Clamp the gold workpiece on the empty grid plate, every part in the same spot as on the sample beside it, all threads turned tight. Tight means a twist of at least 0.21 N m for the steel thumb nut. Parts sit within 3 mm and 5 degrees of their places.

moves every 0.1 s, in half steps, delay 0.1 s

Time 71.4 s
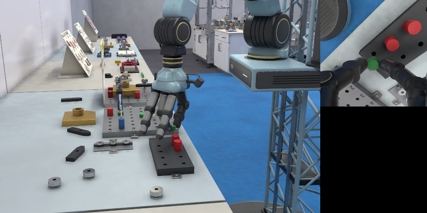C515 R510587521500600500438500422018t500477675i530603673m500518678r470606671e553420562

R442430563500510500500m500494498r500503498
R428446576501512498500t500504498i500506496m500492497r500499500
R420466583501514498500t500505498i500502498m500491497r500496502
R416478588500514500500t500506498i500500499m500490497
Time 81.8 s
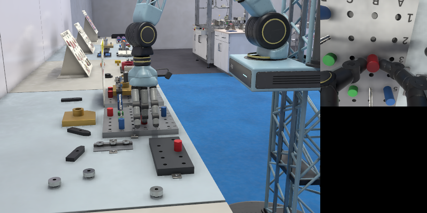C515 R487594560502600496512496401017t500477676i530595676m500518678r470597676e531423596

R499500502t500506498m500491497
R499502502t500502499m500497499
Rt500499500m500501500
R500498500
Rt500499500
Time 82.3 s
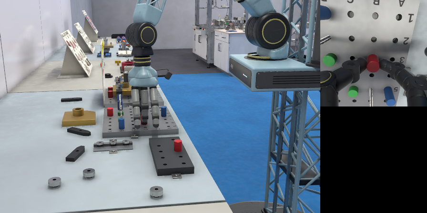C515 R487594560502600496512496401019t500476676i530595676m500519678r470597676e531423596

R500494500t500499500m500501500
R500480500t500497500m500503500
R502468496t500492500i500510495m500508500r500509495
R509460482t500492500i500519489m500509500r500516490
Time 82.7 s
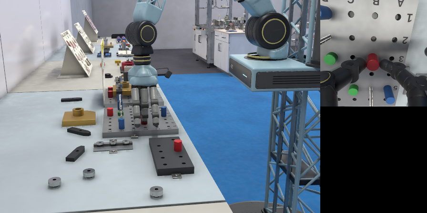C515 R487592560502600496512496401023t500475676i530595676m500521679r470597676e532422597

R517458462498504499500t500495500i500520488r500516490
R530464430500508500500t500499500i500518488r500516489
R541476409500512500500i500512491r500513491
R547488394500512500500i500508494r500510492
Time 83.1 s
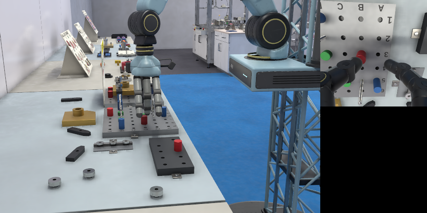C515 R490584552501600495509495401038t500468676i530616664m500529679r470614665e540418594

R548496392500512500500i500504496
R548498392500514500500i500502498e522504430
R546500391497514501500e523506431
R548500392497512501500i500503497e522508435
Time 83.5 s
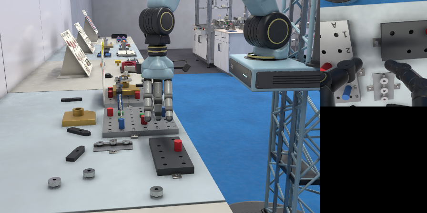C515 R500582529501600496499496400038t500468676i530622660m500530679r470624658e545418580

R546500395500512500500i500503497
R543500405500510500500i500503497
R536502420497510501500
R524508447i500503497
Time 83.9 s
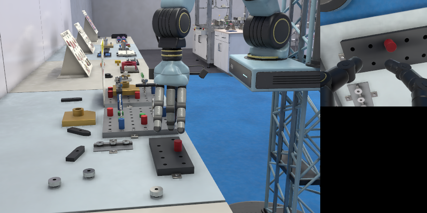C515 R510582506500600496490496401038t500468676i530619662m500530679r470624657e549420566

R513516470498502499500i500503497
R504518488i500503497
R501514498i500503497
R501506503499500502500
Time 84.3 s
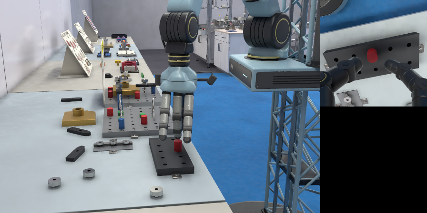C515 R513585498500600495487495401038t500468676i530617664m500530679r470624657e549422560

Ri500505496
Ri500506495
Ri500505496
Rt500502500i500507494m500497500
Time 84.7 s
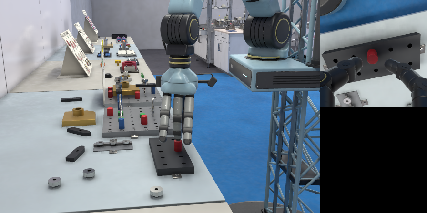C515 R514586498499600495487495401038t500468676i530618663m500530679r470624657e549422559

R500502500t500505500m500494500
R498510499501502498500t500505500i500504496m500494500
R497530501t500505500m500494499
R499544502t500505500m500494499
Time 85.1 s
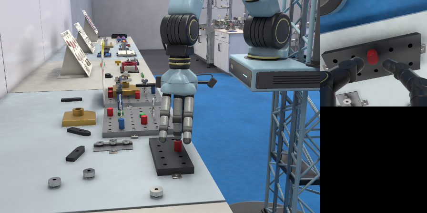C515 R514587498499600495486495401030t500472676i530624658m500525679r470624657e549423559

R502536501t500505500m500494500
R501518498t500505500m500495500
Rt500501500m500499500
Rt500503499i500499501m500496498r500499501
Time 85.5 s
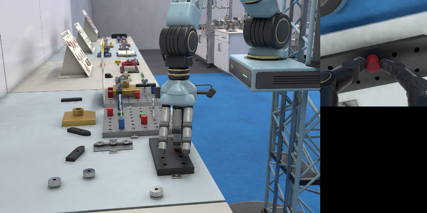C515 R513594498500600496486496401020t500476676i530624657m500520678r470624657e545427555

Rt500505498i500494505m500491497r500493505
R499498502t500507497i500493506m500489495r500493506
R499484502i500492506m500489496r500492506
R499466502t500508498i500492506m500488496r500492506
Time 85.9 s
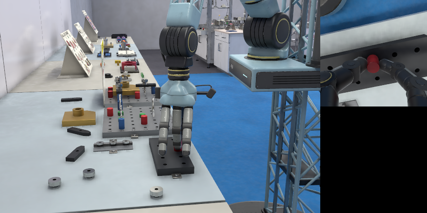C515 R513594498500600495486496401018t500477676i530619662m500519678r470618662e545427555

R492446507i500492506r500492506
R476434517i500492505m500489496r500492505
R445434538i500492505r500492505
R419442555i500492505r500492505
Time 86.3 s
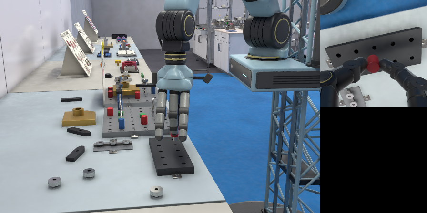C515 R510582501499600495486495401018t500478676i530609669m500519678r470608669e549422562

R406456571i500492505r500492505
R404470579i500492504r500492504
R406482585i500493504
R410490589i500494503r500496502
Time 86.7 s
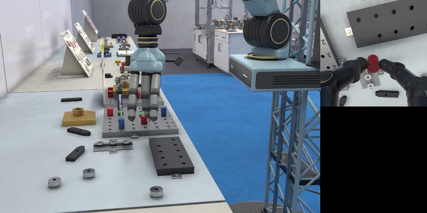C515 R490573516500600495486495401018t500478676i530599674m500519678r470599675e545419575

R417494595r500497501
R421496599
R426498604
R430500608
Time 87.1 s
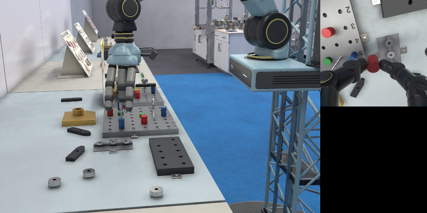C515 R472572537500600495486495401018t500478676i530595676m500519678r470595676e539420586

R437506612
R443516610
R456542588
R471564562
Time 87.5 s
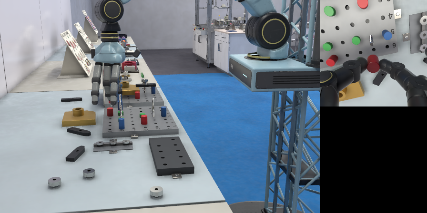C515 R458575561500600495486495401018t500478676i530595676m500519678r470595676e533422597

R487566531
R497550510
R503532499
R503518499
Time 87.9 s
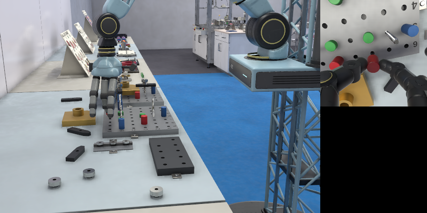C515 R456588567500600495486495401018t500478676i530595676m500519678r470595676e524428600

R501508498
hold
hold
hold
